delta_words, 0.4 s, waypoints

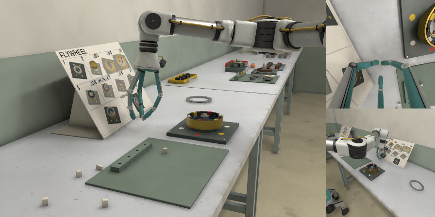R -66 308 1056, -8 99 -11, 39 -7 -92, 31, tips 0 -12 201, 6 4 200, -40 23 199. Base. Camera 356, 0 26 96, 100 0 0

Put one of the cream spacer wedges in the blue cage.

R right 39 up 32 near 5 ccw 4 close 3t500502499i499498499m500500500 B500500500
